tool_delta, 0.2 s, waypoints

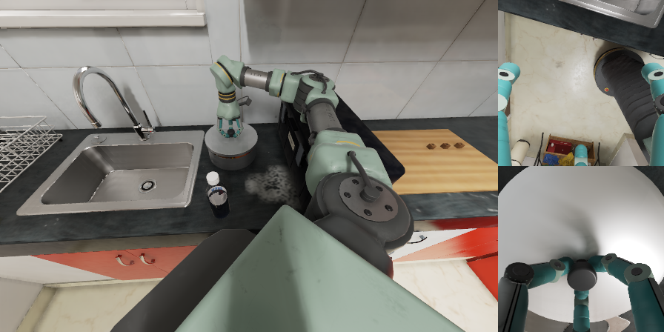R -75 431 571, 0 100 0, 5 0 -100, 19, tips 0 -18 145, 16 9 145, -14 9 145. L -496 112 109, 0 100 0, 67 0 74, 142, tips 0 82 147, 71 -41 147, -71 -41 147. Base. Head -48 48. Camera 548, 0 75 67, 100 0 0

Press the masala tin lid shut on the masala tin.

R500500520500500500485t501521488i475482481m525488484 L500500500 B500500500
